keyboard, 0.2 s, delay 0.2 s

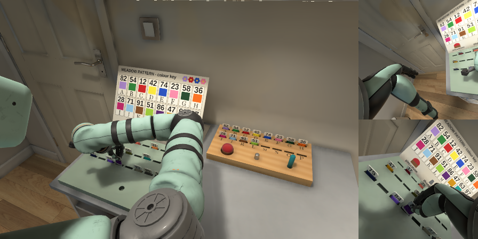R -257 576 571, 0 100 0, 40 0 92, 0, tips 13 36 104, 19 45 105, 6 43 105. L -455 295 443, 0 100 0, 36 0 -93, 81, tips 13 10 103, 18 -89 104, 3 -90 105. Base. Camera 639, -3 59 81, 100 5 0

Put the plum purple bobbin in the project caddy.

R> d27 r18 w1
